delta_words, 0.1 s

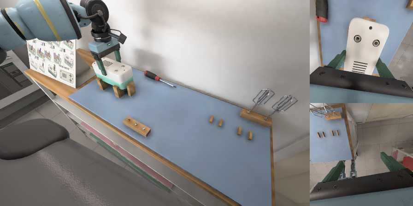R 445 129 47, -1 100 0, 91 0 -42, 110. L -196 296 484, 0 100 0, -52 0 -85, 84. Base. Head 25 48. Camera 426, 0 74 67, 100 0 0

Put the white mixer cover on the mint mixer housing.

L right 0 tipaway 0 open 22 B500500500 E499500
